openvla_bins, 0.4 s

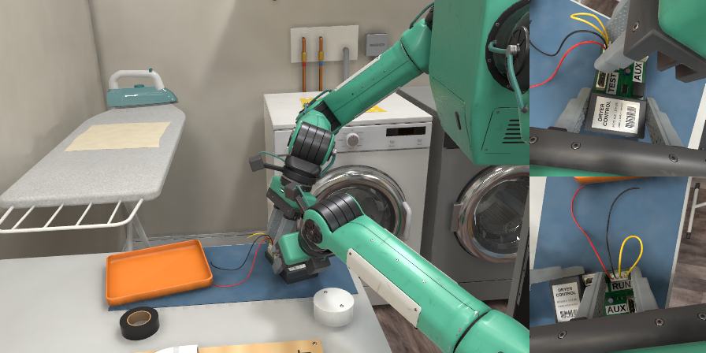R 18 130 949, -34 92 20, -38 -33 86, 31. L 59 165 912, -23 47 85, 93 -17 34, 65. Camera 508, -4 -93 -36

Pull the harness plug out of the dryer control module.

128 128 128 128 128 128 1 128 132 131 128 128 128 126
